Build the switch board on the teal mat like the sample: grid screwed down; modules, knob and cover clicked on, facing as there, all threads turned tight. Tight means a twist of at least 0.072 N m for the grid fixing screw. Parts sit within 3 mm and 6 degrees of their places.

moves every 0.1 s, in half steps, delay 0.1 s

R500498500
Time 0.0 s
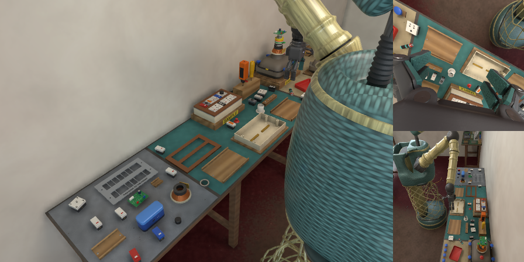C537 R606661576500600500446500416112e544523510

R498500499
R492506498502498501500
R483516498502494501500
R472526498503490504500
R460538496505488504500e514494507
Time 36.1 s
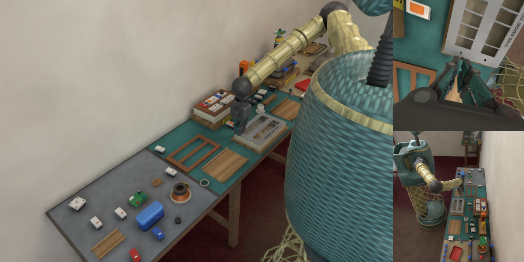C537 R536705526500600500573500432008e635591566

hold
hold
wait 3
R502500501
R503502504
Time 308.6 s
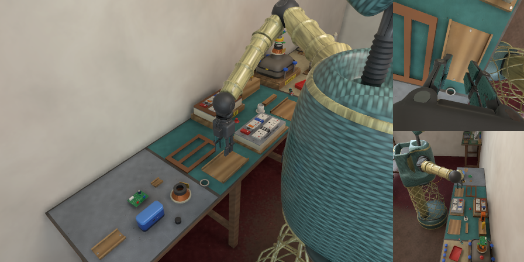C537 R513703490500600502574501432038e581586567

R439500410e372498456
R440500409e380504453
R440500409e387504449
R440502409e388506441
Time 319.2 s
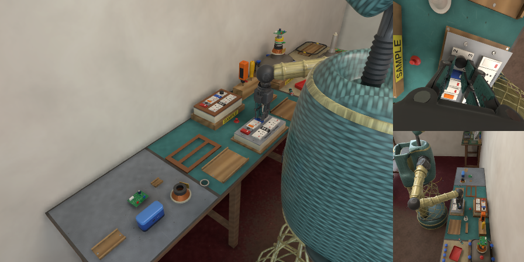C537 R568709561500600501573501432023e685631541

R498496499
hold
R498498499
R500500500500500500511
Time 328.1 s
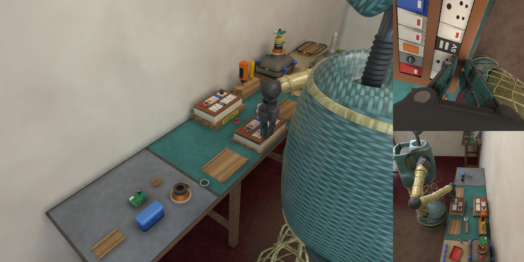C537 R568710525502600499573498432018e684630542

hold
R500498500
R498486508497500496500
R498474519493500492472
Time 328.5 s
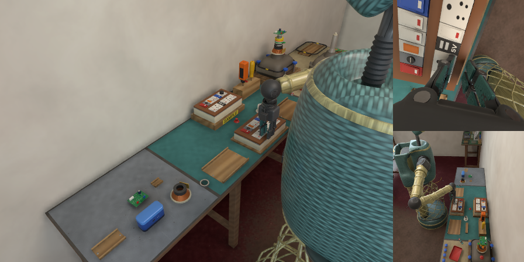C537 R568709525503600499573497432027e684630542

R492480539487500485500
R488490556482500478500
R486494565477500473500
R487496563478500476500
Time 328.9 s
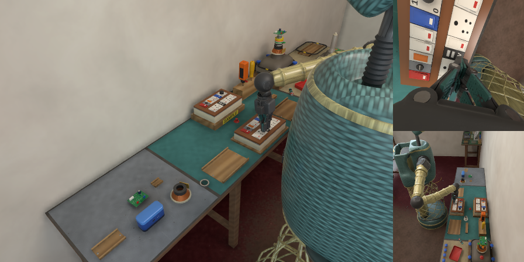C537 R567706533513599490572484433000e677625548

R490500548485500481500
R493506532489500486500
R494508517
R496508505
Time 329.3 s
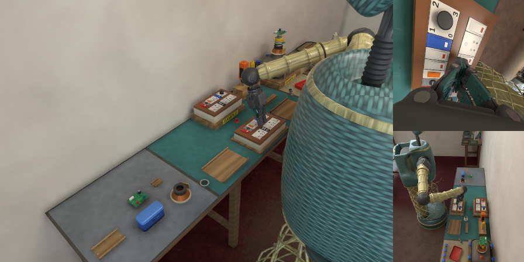C537 R565706544527593476568464436000e664616557

hold
R501502498500500500500
R501500498
hold
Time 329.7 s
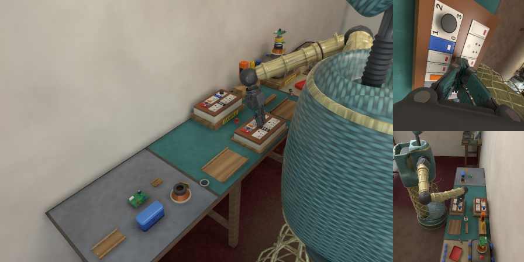C537 R565707545528593476568463437000e662615558

R501500498
R501512498
R501524498
R500528500
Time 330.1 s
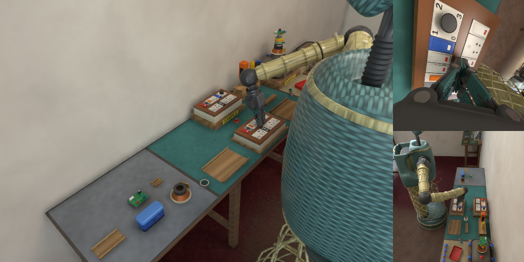C537 R565709544528593476568463437000e661615558

R500526500
R500534500
R498540499
R498542499
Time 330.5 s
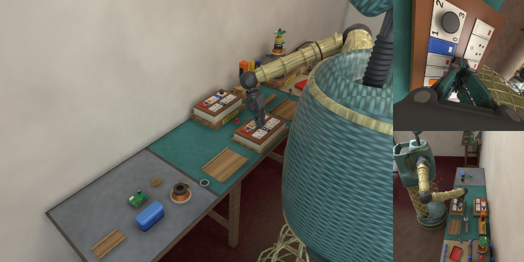C537 R565711545528593476568463437000e660613559

R498538499
R498524499
R498508499
R498492499
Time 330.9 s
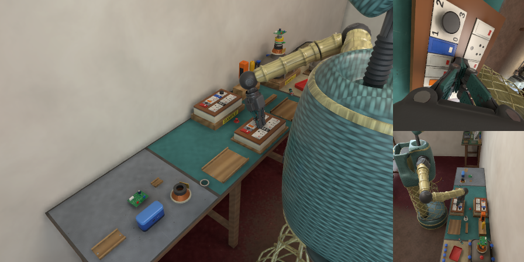C537 R565711545529593475568462437000e660614559

R498482499
R499480497
R501484498
hold
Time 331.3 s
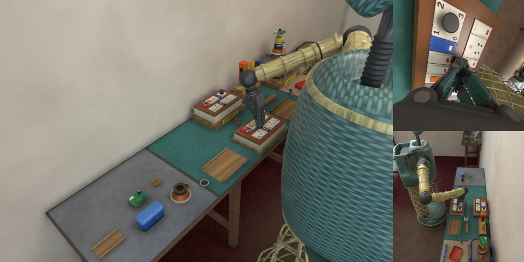C537 R564709545528593476568463437000e662615558

hold
hold
R501500498
hold
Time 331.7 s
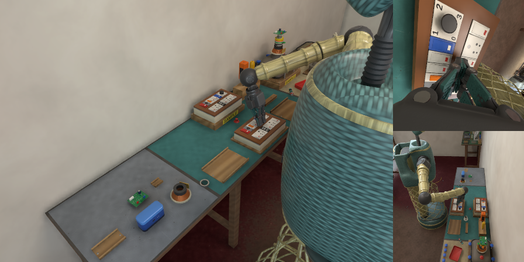C537 R565708545528593476568463437000e663615557

hold
R500478500
R501454498503500504540
R503434495509500509540
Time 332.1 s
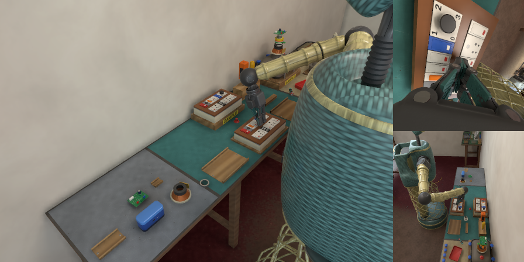C537 R565706545528593476568463437000e664616557

R505420489515500516540
R508416488517500519540
R510418489521500521540e562558450
R510422489521500521540e552556452
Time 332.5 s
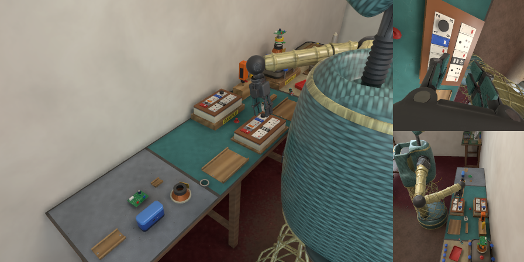C537 R566690543517597485571477434055e676625549

R509428491519500520534e541548457
R508444493515500516500e529534467
R505460494511500510500e519522480
R502480496506500505500
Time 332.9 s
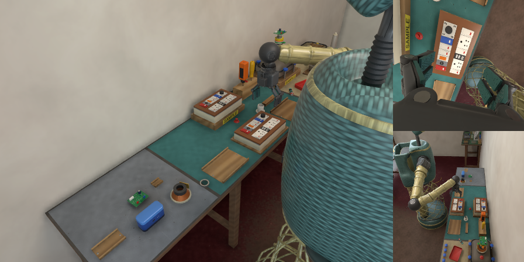C537 R568675542502600499573498432100e685636539

hold
hold
hold
hold
R499498497
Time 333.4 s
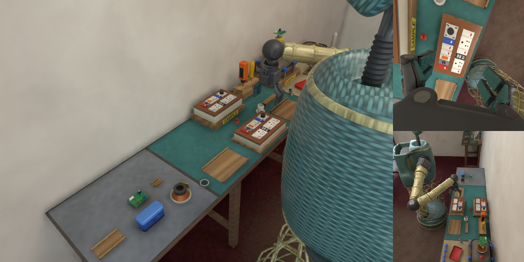C537 R568672541500600502573501432100e686637538

R497500496
hold
hold
hold
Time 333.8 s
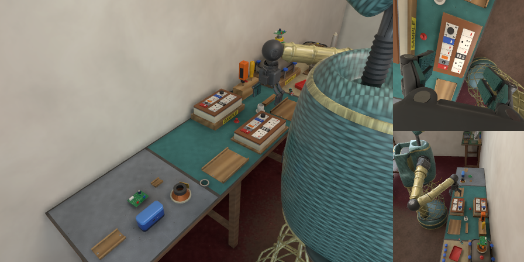C537 R568672541500600502573501432100e686637538

hold
hold
hold
hold
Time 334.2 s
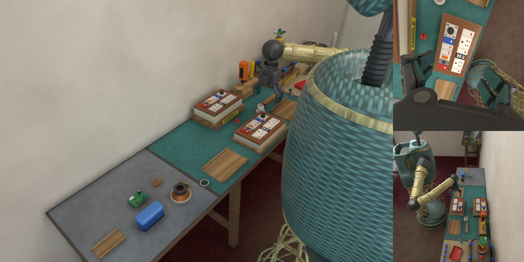C537 R568672541500600502573501432100e686637538

hold
hold
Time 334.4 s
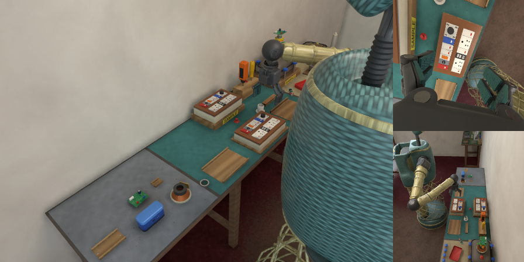C537 R568672541500600502573501432100e686637538

R500498500
hold
hold
hold
hold
hold
hold
hold
hold
hold
hold
R499500497
done
